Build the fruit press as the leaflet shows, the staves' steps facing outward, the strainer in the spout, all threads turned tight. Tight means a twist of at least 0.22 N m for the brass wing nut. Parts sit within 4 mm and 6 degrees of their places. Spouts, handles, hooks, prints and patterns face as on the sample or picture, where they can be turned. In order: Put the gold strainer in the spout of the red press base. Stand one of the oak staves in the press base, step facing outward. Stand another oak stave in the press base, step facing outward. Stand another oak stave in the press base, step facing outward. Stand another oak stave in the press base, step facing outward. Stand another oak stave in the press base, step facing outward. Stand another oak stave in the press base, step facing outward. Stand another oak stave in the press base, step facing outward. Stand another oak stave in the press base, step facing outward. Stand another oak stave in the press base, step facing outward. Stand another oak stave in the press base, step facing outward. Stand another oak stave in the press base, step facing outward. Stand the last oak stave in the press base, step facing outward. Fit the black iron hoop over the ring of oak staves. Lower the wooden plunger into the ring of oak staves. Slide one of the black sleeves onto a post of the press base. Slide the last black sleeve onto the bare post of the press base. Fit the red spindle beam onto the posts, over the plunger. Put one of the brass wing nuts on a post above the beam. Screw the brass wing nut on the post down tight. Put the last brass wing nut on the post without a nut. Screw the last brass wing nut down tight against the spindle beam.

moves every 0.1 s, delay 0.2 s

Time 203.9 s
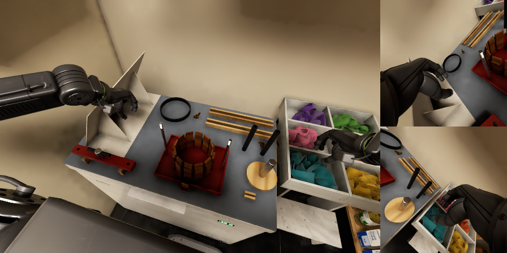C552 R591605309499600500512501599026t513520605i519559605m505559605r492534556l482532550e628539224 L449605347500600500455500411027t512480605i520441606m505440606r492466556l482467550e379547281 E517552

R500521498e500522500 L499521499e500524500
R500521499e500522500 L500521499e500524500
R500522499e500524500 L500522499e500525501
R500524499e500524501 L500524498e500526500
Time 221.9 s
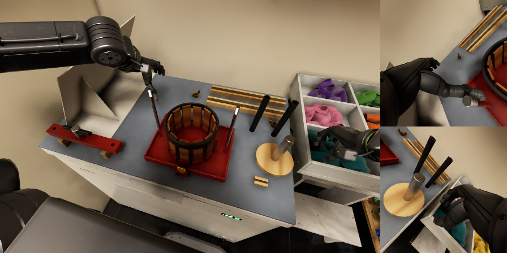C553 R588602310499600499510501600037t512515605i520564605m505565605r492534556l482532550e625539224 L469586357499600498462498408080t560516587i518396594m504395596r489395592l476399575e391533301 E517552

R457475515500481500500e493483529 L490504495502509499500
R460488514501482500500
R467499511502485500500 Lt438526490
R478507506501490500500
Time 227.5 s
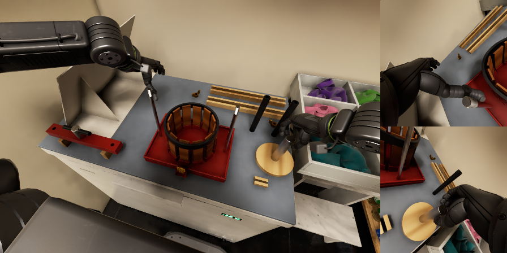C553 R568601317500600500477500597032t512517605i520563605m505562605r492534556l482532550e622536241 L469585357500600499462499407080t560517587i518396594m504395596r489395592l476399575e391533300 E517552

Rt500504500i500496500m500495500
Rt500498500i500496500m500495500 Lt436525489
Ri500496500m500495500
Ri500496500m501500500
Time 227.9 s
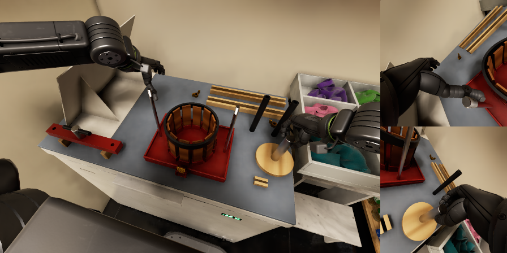C553 R568601317500600500477500597024t513521604i519558605m505556605r492534556l482532550e622536241 L469585357500600499462499407080t559517588i518396594m504395596r489395592l476399575e391533300 E517552

Ri500496500
Ri500496500
Rt501507499i500498499m499495498r500500499
Rt501516497i499494498m499491497r500500498l500500498
Rt501517496i499493498m499491497r500500497l501500498
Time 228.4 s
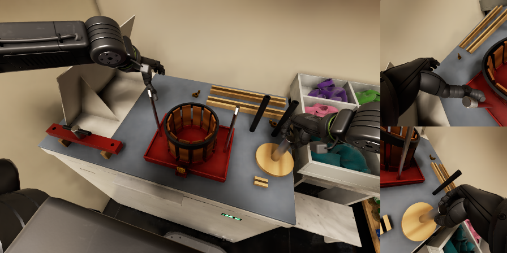C553 R568601317500600500477500597023t512519604i520554605m506555605r492534556l482532550e622536241 L469585357499600499462499408080t560517587i518396594m504395596r489395592l476399575e391533300 E517552

Ri499492498
Rm500491497r500500498l501501498
Rr500500498
Rt501516496r500500498l500500498
hold
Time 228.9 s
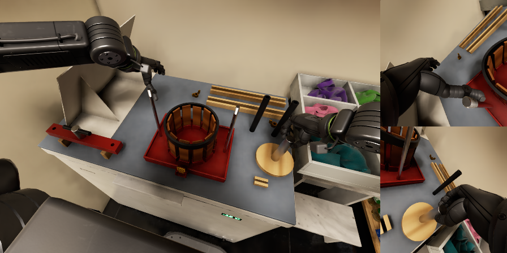C553 R568601317500600500477500597019t513521604i520553605m505553605r492534552l483533547e622536241 L469585357500600499462499408080t560517587i518396594m504395596r489395592l476399575e391533300 E517552

Rr500500498l500500498
hold
Rr500500498l500501498 Lt435525490
hold
R496496499
R495492499r499501499l500501499 Lt436525489
R494484499t501516495
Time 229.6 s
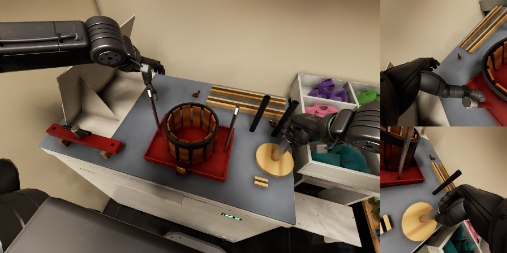C553 R568601317500600500477500597019t513521604i520553605m506553605r492534549l482534544e622536241 L469585357500600499462499408080t559517588i518396594m504395596r489395592l476399575e391533300 E517552

R491473501500500499500t501519494i498491497m499490496e497487501
R487459503t501521493i498490496m499488495r500501499e495479502
R483446505501500498500t501522492i498489496e492474505
R478438507r500501499e489472508 Lt437524489
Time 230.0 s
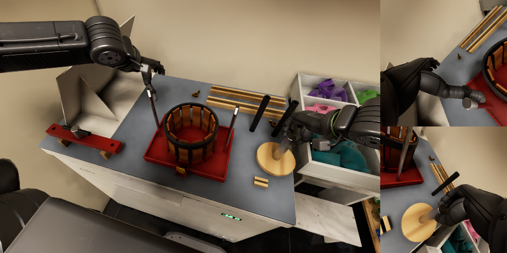C553 R568597318500600500477500597019t513522604i520553605m505553605r491534548l482535543e621534240 L469585357500600499462499408080t559518587i518396594m504395596r489395592l476399575e391533300 E517552

R475435508501500498500e486470510
R474434509501500498500m500488494r500501500e484469511
R474434510501500498500e482469512
R474434510501500497500e480470513
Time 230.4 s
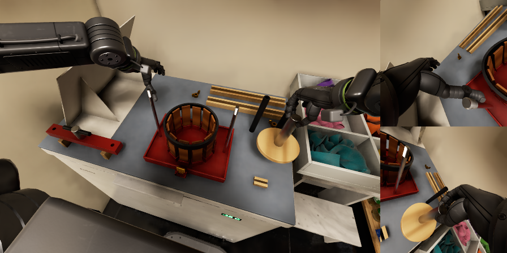C553 R563578321502600501477499597018t512522604i520553605m505553606r492535547l482535543e618524243 L469586357499600499462499408080t559518587i518396594m504395596r489395592l476399575e391534300 E517552

R472435509e479472514
R471438509e477473514
R467443510e475474516 Lt436524490
R460453511e471476520
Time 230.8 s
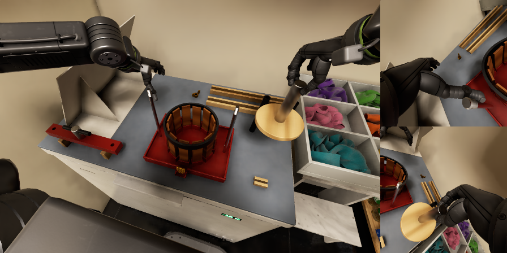C553 R556556325504600502477499597019t512522604i520553605m505553605r492536547l482535543e611513247 L469585357499600499462499408080t559518587i518396594m504395596r489395592l476399575e391533300 E517552

R450463511500500501500e468479524
R441474512500500502500e464482527
R436482512500500504500e462485529
R433487513500500504500e459488529
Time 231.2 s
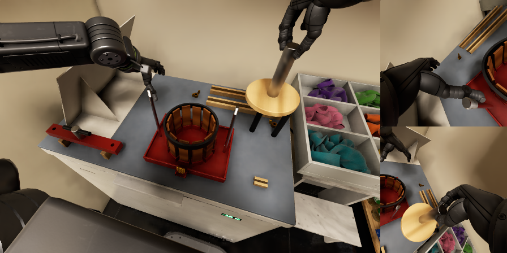C553 R544539329504600501477500597019t512522604i520553605m505553605r492536547l482535543e600503254 L469585357499600499462499408080t559518587i518396594m504395596r489395592l476399575e391533300 E517552

R433491512500500504500e459491528
R437498509500500504500e461495526
R444509504e467499522 Lt435524490
R454525498500500501500e476502517
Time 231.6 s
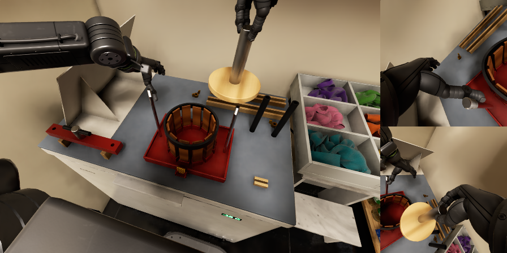C553 R522534334499600500477500597019t512522604i520553605m505553605r492536547l482535543e585497264 L469585357499600499462499408080t559518587i518396594m504395596r489395592l476399575e391533300 E517552

R463538492500500499500e482504514
R471549488500500498500e487505513
R476551486500500497500e489506512
R481547487e490507511
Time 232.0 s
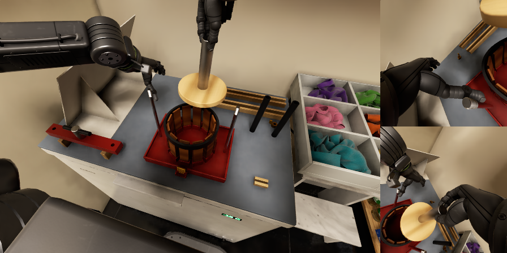C553 R507542335497600500477500597019t512522604i520553605m505553605r492536547l482535543e575497270 L470585357499600499462499408080t559518587i518396594m504395596r489395592l476399575e392533300 E517552

R485537490500500498500e492507510
R490524493e496506507
R493513495
hold
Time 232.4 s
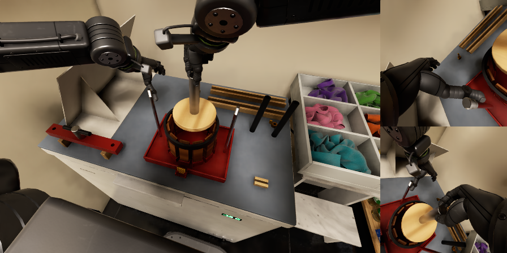C553 R501560331500600500477500597019t512522604i520553605m505553605r492536547l482535543e570498274 L470585357499600499462499408080t559518587i518396594m504395596r489395592l476399575e392533300 E517552

hold
hold
hold
hold
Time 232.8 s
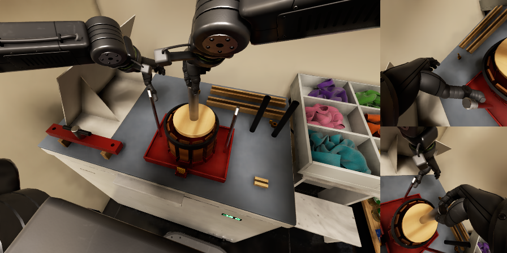C553 R500564331500600500477500597019t512522604i520553605m505553605r492536547l482535543e570499274 L470585357499600499462499408080t559518587i518396594m504395596r489395592l476399575e391533300 E517552

hold
R494498498
hold
Lt434524490
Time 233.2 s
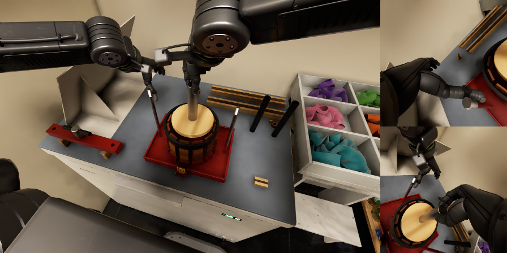C553 R500564331500600499477500597019t512522604i520553605m505553605r492536547l482535543e570499274 L470585357499600499462499408080t559518587i518396594m504395596r489395592l476399575e391533300 E517552

hold
hold
Lt435524489
Rt501523492i499491497m499487494
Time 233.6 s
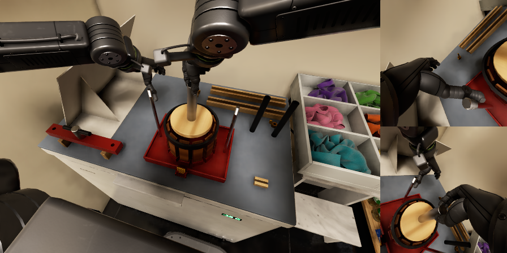C553 R500564331500600500477500597019t512522604i520553605m505553605r492536547l482535543e569499275 L470585357500600499462499408080t559518588i518396594m504395596r489395592l476399575e391533300 E517552

hold
Lt436524489
hold
hold
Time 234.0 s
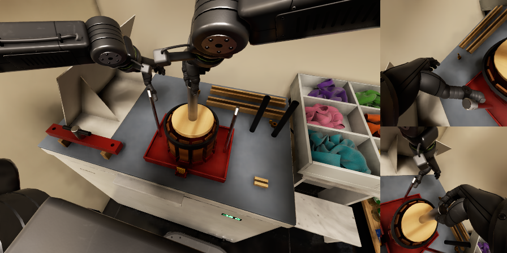C553 R500564331500600499477500597018t512522604i520553605m505553605r492536547l482535543e569499275 L470585357499600499462499408080t559518587i518396594m504395596r489395592l476399575e391533300 E517552

hold
hold
hold
hold
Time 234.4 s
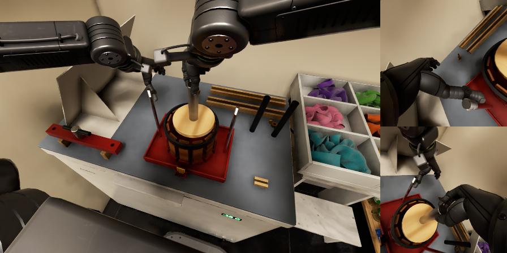C553 R500564331500600499477500597018t512522604i520553605m505553605r492536547l482535543e569499275 L470585357499600499462499408080t559518587i518396594m504395596r489395592l476399575e391533300 E517552

hold
hold
R494499498501500501500
R493501498502500502500
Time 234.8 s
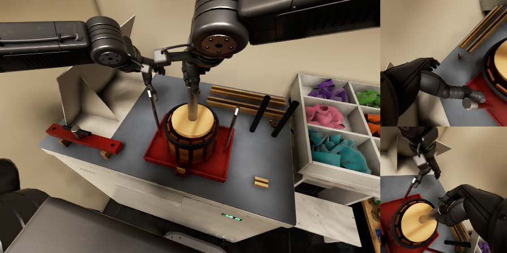C553 R500564331500600499477500597018t512522604i520553605m505553605r492536547l482535543e569499275 L470585357499600499462499408080t559518587i518396594m504395596r489395592l476399575e391533300 E517552

R494503498
R494504498501500501500
R495504498
R495503498
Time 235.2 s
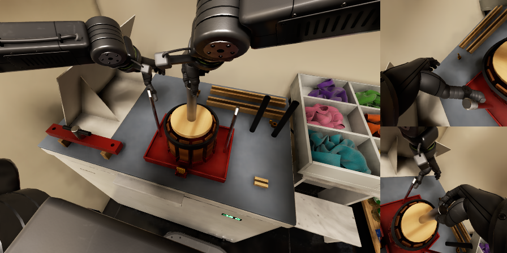C553 R500565331498600501477499597018t512522604i520553605m505553605r492536547l482535543e570499275 L470585357499600499462499408080t559518587i518396594m504395596r489395592l476399575e391533300 E517552

R495501498
hold
hold
hold
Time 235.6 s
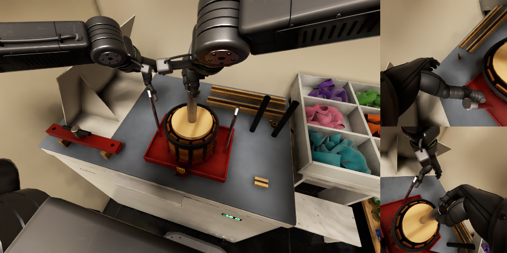C553 R500567331497600501477498597018t512522604i520553605m505553605r492536547l482535543e570500275 L470585357499600499462499408080t559518587i518396594m504395596r489395592l476399575e391533300 E517552

hold
hold
R495504498
R495511498
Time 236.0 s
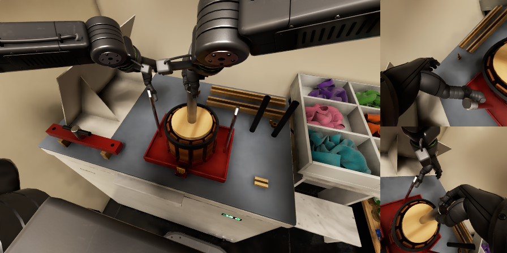C553 R500567331497600501477498597018t512522604i520553605m505553605r492536547l482535543e570500276 L470585357499600499462499408080t559518587i518396594m504395596r489395592l476399575e391533300 E517552

R495523497
R495531497e496511511
R496537497e495514513 Lt435524490
R496537497e495516514
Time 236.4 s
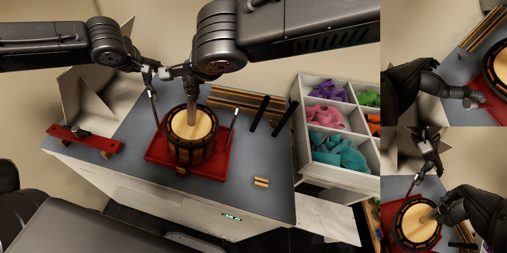C553 R500571331497600501478498597018t512522604i520553605m505553605r492536547l482535543e570502277 L470585357499600499462499408080t559518587i518396594m504395596r489395592l476399575e391533300 E517552

R496531497
R495522497501500499500e502518511
R495511498
hold
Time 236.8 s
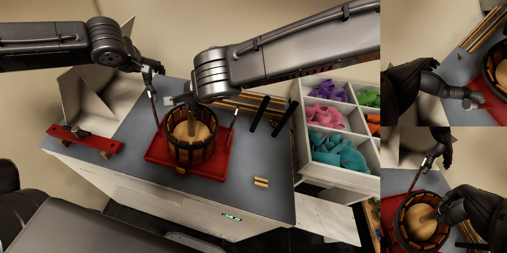C553 R500585331497600501477498597018t512522604i520553605m505553605r492536547l482535543e567507282 L470585357499600499462499408080t558518588i518396594m504395596r489395592l476399575e391533300 E517552

hold
Lt437523489
hold
Lt438524489
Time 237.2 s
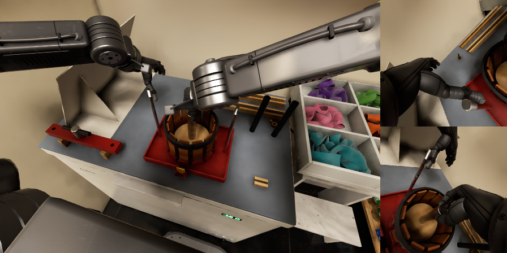C553 R500588331498600502478498597018t512522604i520553605m505553605r492536547l482535543e568510283 L470585356500600499462499407080t557518588i518396594m504395596r489395592l476399575e391533300 E517552

hold
R496499498
R496501498 Lt438524489
R495503498
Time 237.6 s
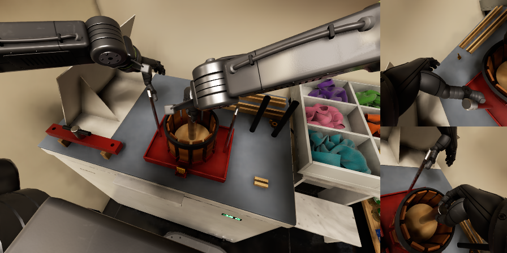C553 R500588331498600502478498597018t512522604i520553605m505553605r492536547l482535543e568510283 L470585357500600499462499407080t558518588i518396594m504395596r489395592l476399575e391533300 E517552

R494504498
R495504498
R496505498e505513506
R496506498t502522492i498490497m500486493e508514506
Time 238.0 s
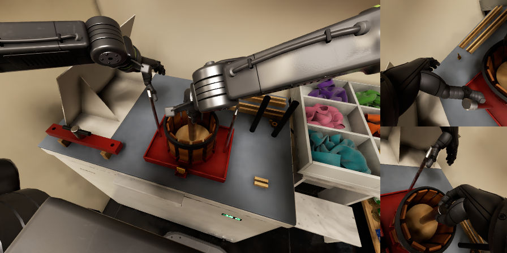C553 R500590331498600502477498597018t512522604i520553605m505553605r492536547l482535543e568511284 L470585357499600499462499408080t558518587i518396594m504395596r489395592l476399575e391533300 E517552

R496497498e501499499 L496500498500500499500
hold
R495491498 L494499498
L492500498
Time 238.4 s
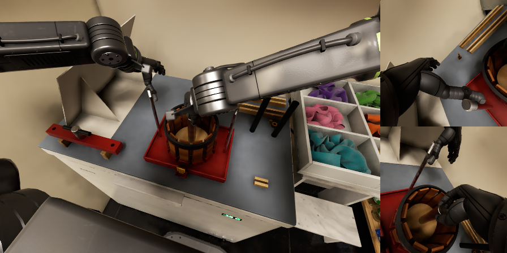C553 R500592331498600502478498597018t512522604i520553605m506553605r492536547l482535543e569513285 L470585357499600498464498407080t556520587i518396594m504395596r489395592l476399575e392533301 E517552

hold
hold
R496497499
R496496498
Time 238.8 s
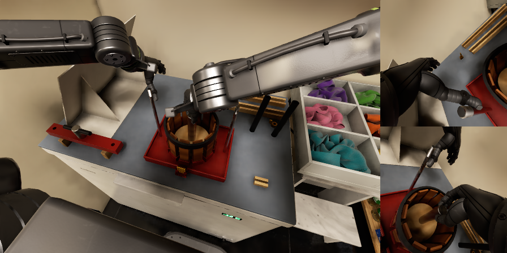C553 R500590331498600502478498597018t512522604i520552605m506553605r492536547l482535543e568511285 L471585357499600500468499405080t550522589i518396594m504395596r489395592l476399575e393532302 E517552

R496494498
R496494499
hold
hold
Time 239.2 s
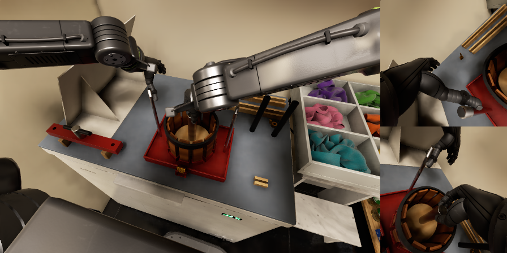C553 R500590331498600502478498597018t512522604i520552605m506553605r492536547l482535543e568511285 L471585357500600500468500405080t550522589i518396594m504395596r489395592l476399575e393532302 E517552

hold
Lt446519488
hold
hold
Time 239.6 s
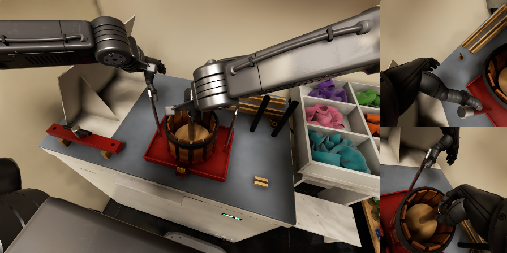C553 R500589331498600502478498597018t512522604i520552605m506553605r492536547l482535543e569511284 L471585357500600500468500405080t550522589i518396594m504395596r489395592l476399575e393532302 E517552

R496499499
Lt445519488
hold
hold
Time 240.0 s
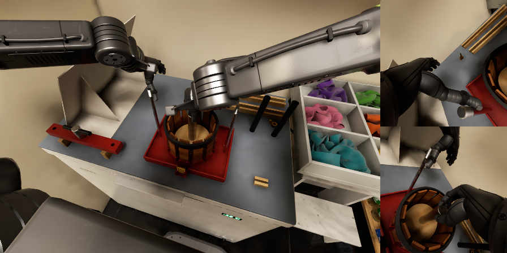C553 R500589331498600502478498597018t512522604i520552605m506553605r492536547l482535543e569511284 L471585357500600500468500405080t550522589i518396594m504395596r489395592l476399575e393532302 E517552

hold
R496497501500500500500 Lt447519487
R496497502
R496499502
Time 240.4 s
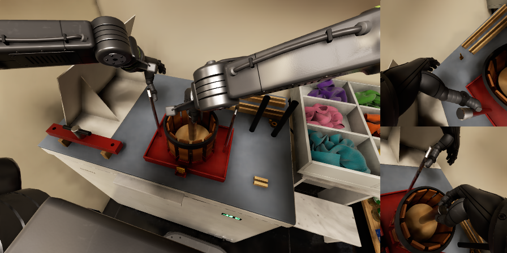C553 R500589331497600502478498597018t512522604i520552605m506553605r492536547l482535543e568511284 L471585357499600500468500405080t549523590i518396594m504395596r489395592l476399575e393532302 E517552

R495502500
R495504499
R496505499
R496506499e506512505
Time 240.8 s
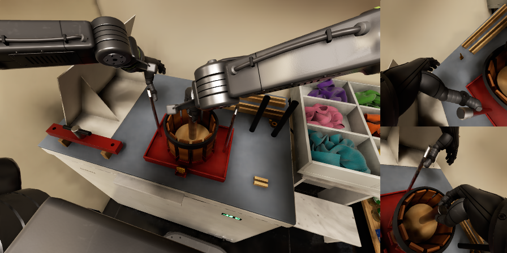C553 R500590332497600502477498597018t512522604i520552605m506553605r492536547l482535543e569511285 L471585357500600500468500405080t549523589i518396594m504395596r489395592l476399575e393532302 E517552

R496497499e502501500 L496500499500500499500
Re501497498
R496492499
hold
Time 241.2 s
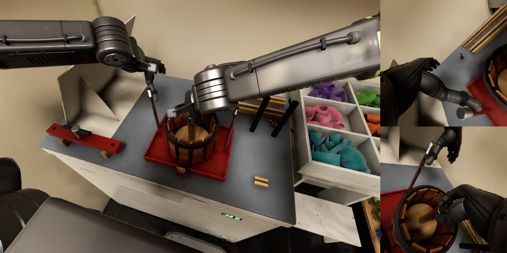C553 R500592332497600502478498597019t513521604i520552605m506553605r492536547l482535543e569514286 L471585357499600500471500404080t547524590i518396594m504395596r489395592l476399575e394532303 E517552

hold
hold
R496497499
R496496499 Lt455516487
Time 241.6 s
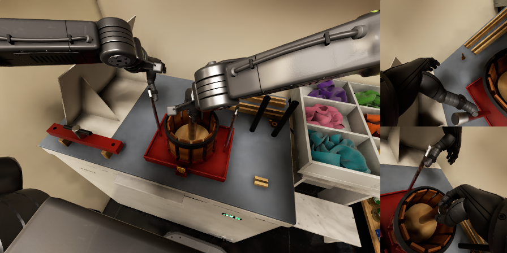C553 R501590332497600502478498597019t513521604i520552605m506553605r492536547l482535543e569512285 L472585357500600501474501403080t541525591i518396594m504395596r489395592l476399575e395531304 E517552

R496494499 Lt455516486
R496494499 Lt455516487
Lt456516486
Lt457515486
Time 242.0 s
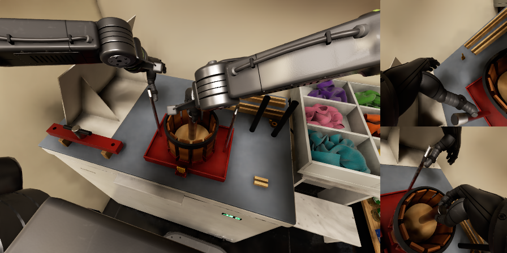C553 R501590332497600502478498597019t513521604i520552605m506553605r492536547l482535543e569512285 L472585357500600501474501403080t540526591i518396594m504395596r489395592l476399575e395531304 E517552

hold
Lt459515487
hold
Lt459516487
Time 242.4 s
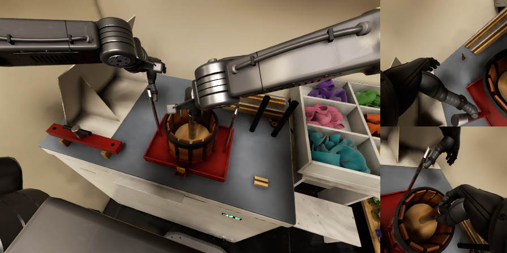C553 R501589332497600502478498597019t513521604i520552605m506553605r492536547l482535543e569512285 L472585357500600501474501403080t540527591i518396594m504395596r489395592l476399575e395531304 E517552

R496497497 Lt459516488
R495498495 Lt460516487
R495500496
R495502497
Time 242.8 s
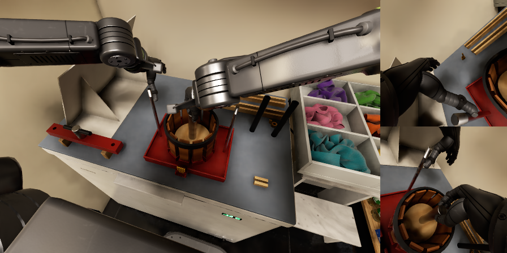C553 R501589332497600502478498597019t513521604i520552605m506553605r492536547l482535543e570512285 L472585357500600501474501403080t540526591i518396594m504395596r489395592l476399575e395531304 E517552

R496504499 Lt460515488
R496505499t502523492i498492497 Lt460516488
R496505499 Lt460515488
R496497499 L496500499500500500500t460516487
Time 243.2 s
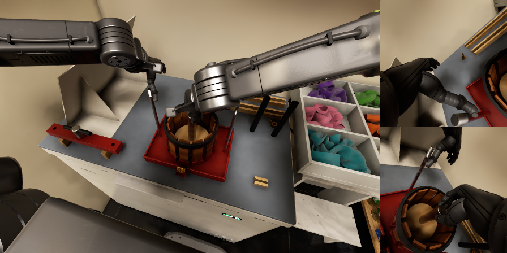C553 R500590331497600502478498597018t513521604i520552605m506553605r492536547l482535543e570512285 L472585357500600501474501403080t540526590i518396594m504395596r489395592l476399575e395531304 E517552

hold
Lt462515487
Lt466514487
L492501500499506499500
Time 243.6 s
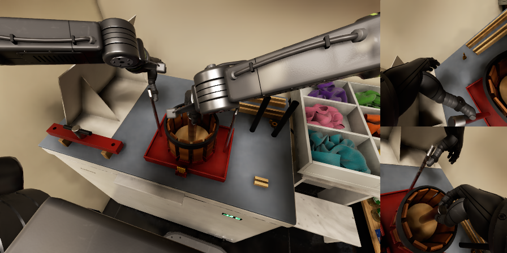C553 R501591331497600502478498597019t513522604i520553605m506553605r492536547l482535543e570513285 L473584357499600501479501402080t534527591i518396594m504395596r489395592l476399575e397530305 E517552

hold
Lt468513488
R496496499
R496495499
R497494498
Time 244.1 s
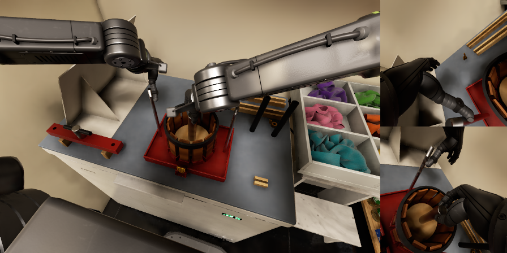C553 R500590331497600502478498597019t513522604i520553605m506553605r492536547l482535543e570512285 L473585357499600502479501402080t533528591i518396594m504395596r489395592l476399575e397530305 E517552

R497495499 Lt467513488
R496496499 Lt468513488
hold
hold
